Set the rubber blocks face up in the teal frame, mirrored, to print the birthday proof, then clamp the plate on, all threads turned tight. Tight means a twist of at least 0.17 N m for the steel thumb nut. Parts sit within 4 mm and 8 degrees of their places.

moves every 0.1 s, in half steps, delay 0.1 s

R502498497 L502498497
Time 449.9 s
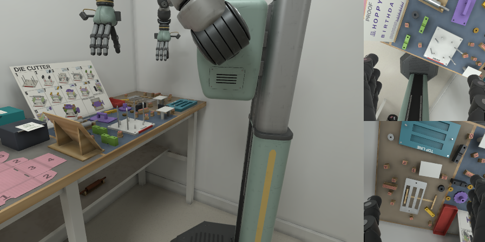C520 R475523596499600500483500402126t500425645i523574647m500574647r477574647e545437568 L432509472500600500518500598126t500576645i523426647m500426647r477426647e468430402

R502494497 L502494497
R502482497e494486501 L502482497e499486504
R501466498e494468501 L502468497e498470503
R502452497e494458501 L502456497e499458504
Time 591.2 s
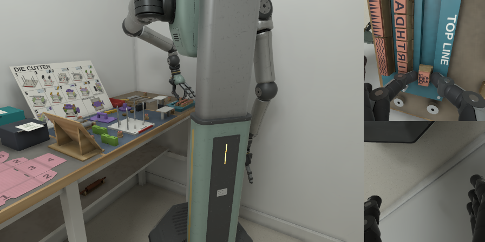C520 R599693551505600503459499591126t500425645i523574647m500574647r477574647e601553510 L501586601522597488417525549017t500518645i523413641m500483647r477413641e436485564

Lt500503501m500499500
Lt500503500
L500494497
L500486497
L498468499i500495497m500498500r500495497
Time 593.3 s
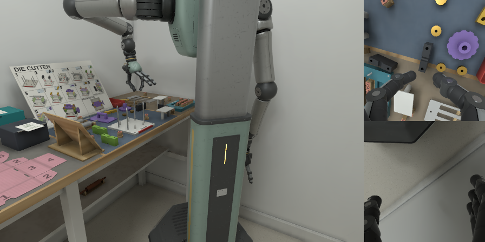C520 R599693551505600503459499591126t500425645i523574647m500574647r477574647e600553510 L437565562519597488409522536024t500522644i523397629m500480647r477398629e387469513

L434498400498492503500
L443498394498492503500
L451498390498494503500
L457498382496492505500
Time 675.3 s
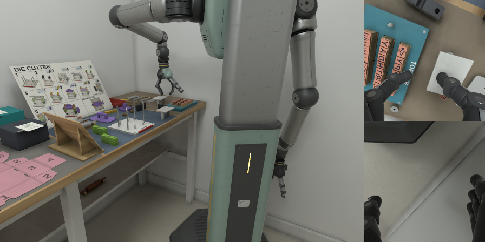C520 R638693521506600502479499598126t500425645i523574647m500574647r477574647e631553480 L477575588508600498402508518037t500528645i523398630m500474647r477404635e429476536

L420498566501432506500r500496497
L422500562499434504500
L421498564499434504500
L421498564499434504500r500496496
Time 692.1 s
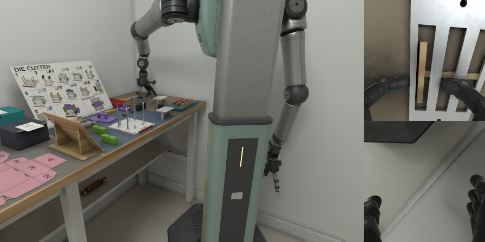C520 R634693532506600502479499598126t500425645i523574647m500574647r477574647e627553492 L438595631500600500450500414039t500529629i523397629m500472630r477397629e447490565

L501498498t500501500m500501500
Lt500499499i500503502m500503499r500502502
L502502497t500498498i500506505m500504498r500505504
Lt500496498i500506505m500505498r500506505
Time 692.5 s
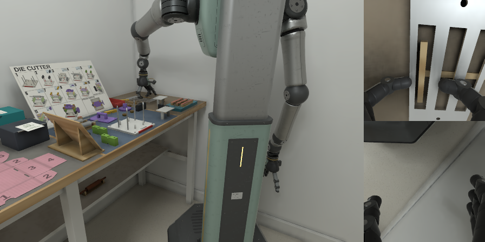C520 R634693532506600502479499598126t500425645i523574647m500574647r477574647e627553492 L438594631500600500450500414035t500528629i523398629m500476630r477398629e447489565

Li500506505r500506505
Li500506505m500505499r500506505
Li500506505r500506505
Li500507505r500507505
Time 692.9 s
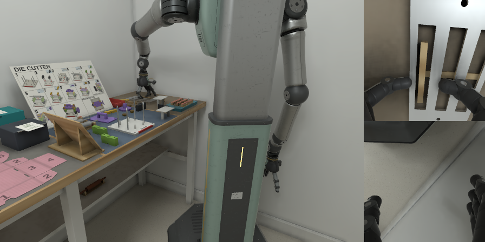C520 R634693532506600502479499598126t500425645i523574647m500574647r477574647e627553492 L438595631500600500450500414035t500528629i523403634m500476630r477403634e447490565

L501500496
Li500504503r500507505
L501498498500500500500i500506504r500507504
L500498497
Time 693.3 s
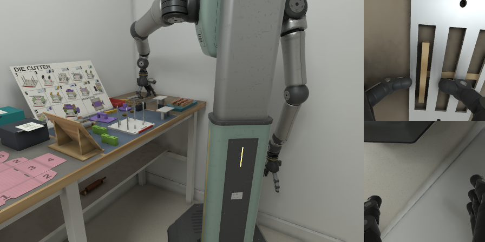C520 R634693532506600502479499598126t500425645i523574647m500574647r477574647e627553492 L438594631501600501450501414034t500528629i523406636m500476630r477406636e446489565

L499498494500498500500i500504503r500507504
L499496492504498498500i500504503r500507504
L499492492508500496500
L499490494511500495500i500500499r500505503
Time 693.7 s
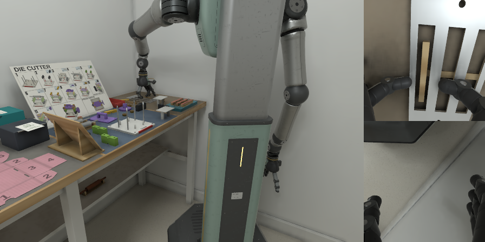C520 R634693532506600502479499598126t500425645i523574647m500574647r477574647e627553492 L438594631502600503450504413034t500528629i523409639m500476631r477411639e443489562

L500486497512500494500r500504503
L500486497509500494500
L501488498509500494500
hold
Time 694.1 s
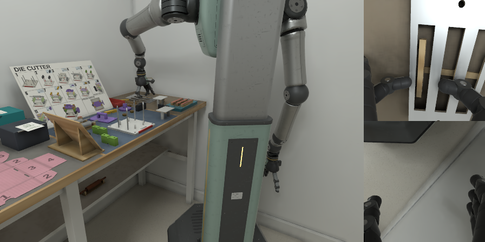C520 R634692532506600502479499598126t500425645i523574647m500574647r477574647e627553492 L437592630506599511451512414034t500528629i523413641m500476631r477416643e435488556

hold
L503496500
hold
hold
hold
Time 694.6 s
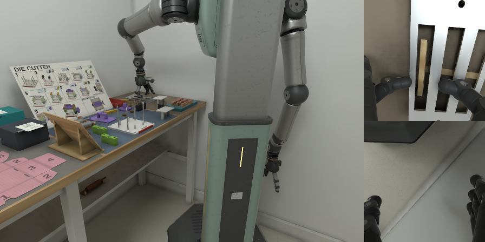C520 R634693532506600502479499598126t500425645i523574647m500574647r477574647e627553492 L437592631508599513451515414034t500528629i523414642m500476631r477418643e433487554

L503492500504500498500
L503488500507500498500
L503488500
L503492500504500498500
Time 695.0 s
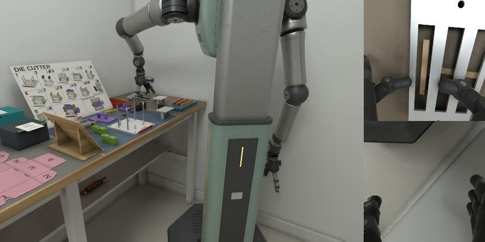C520 R634693532506600502479499598126t500425645i523574647m500574647r477574647e627553492 L438590631509598516451518415034t500528629i523414642m500476631r477418643e431487552

L507496508
L509498511
L512498514
L511498513499500502500
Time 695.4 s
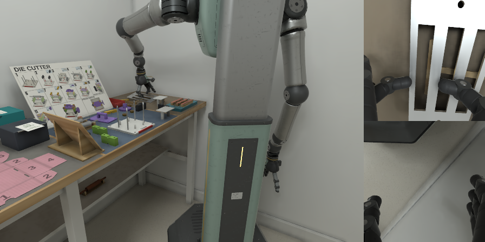C520 R634693532506600502479499598126t500425645i523574647m500574647r477574647e627553492 L439590633510598517451520415034t500528629i523414642m500476631r477418643e432487553

L509500511496500502500
L507500508495500504500
L505502504495500504500
L503502500495500504500
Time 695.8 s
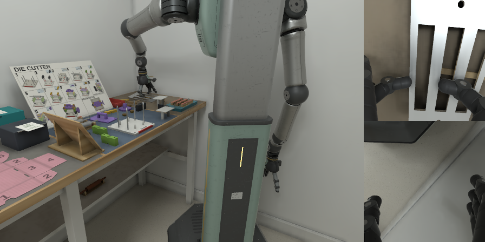C520 R634693532506600502479499598126t500425645i523574647m500574647r477574647e627553492 L441591635508599514451516415034t500528629i523414642m500476631r477418643e436488557

L501500498496500502500
L500498497
L502498497499500502500
hold
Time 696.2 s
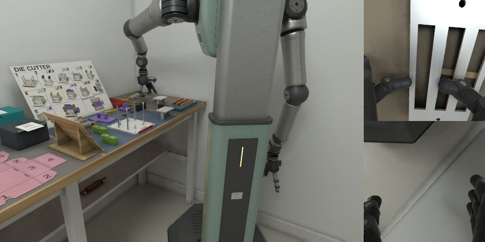C520 R634693532506600502479499598126t500425645i523574647m500574647r477574647e627553492 L440591636507599512451514414034t500528629i523414642m500476631r477418643e439488559

L501498498
Lt500497499m500506497r500499499
L501500498i500496497m500505498
L501500498t500499500i500499499m500502500r500499500
Lt500501500i500499500m500499500r500500501
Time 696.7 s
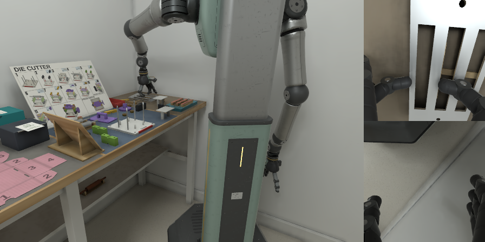C520 R634693532506600502479499598126t500425645i523574647m500574647r477574647e627553492 L441591636506599512451513414034t500528629i523414642m500476631r477417643e439488560

L501496498r500501501
L501490498t500502500m500498500
L501482498t500502500m500498500
L501478496i500495497m500498500r500494496
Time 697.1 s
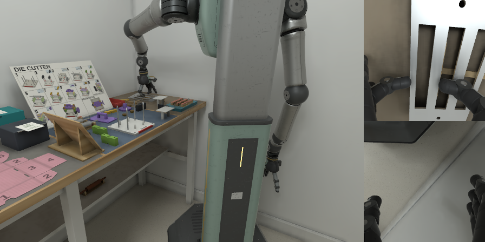C520 R634693532506600502479499598126t500425645i523574647m500574647r477574647e627553492 L441590636506599512450513414036t500529629i523414642m500474631r477418644e439488560

L498482486t500504500i500490493m500495500r500487491
L495490476499500502500t500506503i500488491m500493502r500486490
L491492471t500505502i500490492r500488491
L492492470497500500500i500493494r500490493
